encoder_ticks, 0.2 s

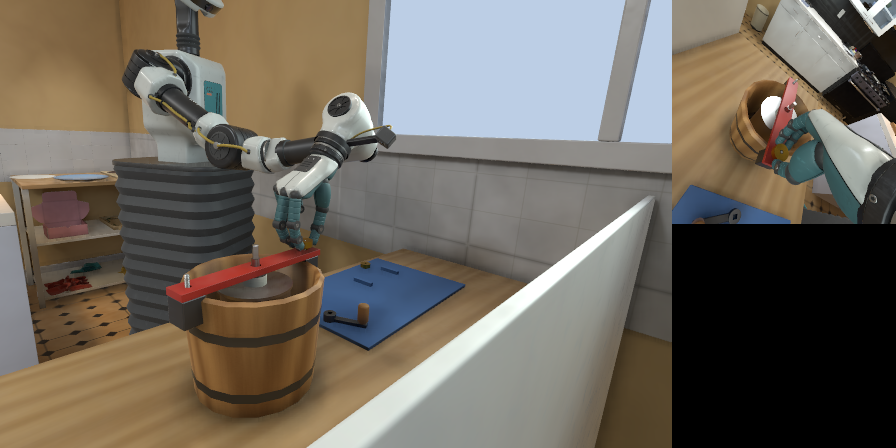R joints 55 12 45 -31 -110 98, 547 -445 199, -1 0 -100, -46 -89 0, 21, tips 15 28 124, 24 64 125, 6 64 125, -10 42 56, -22 42 51. Torso joints 421. Base. Camera 763 -989 366, -28 93 -23, 95 30 4
2676,2179,2566,1697,795,3168,21,15,28,124,24,64,125,6,64,125,-10,42,56,-22,42,51,421,0,0,2048

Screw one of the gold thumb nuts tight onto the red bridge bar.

2593,2189,2726,1709,841,2980,23,14,26,124,23,66,125,6,66,125,-10,43,56,-21,41,51,421,0,0,2048
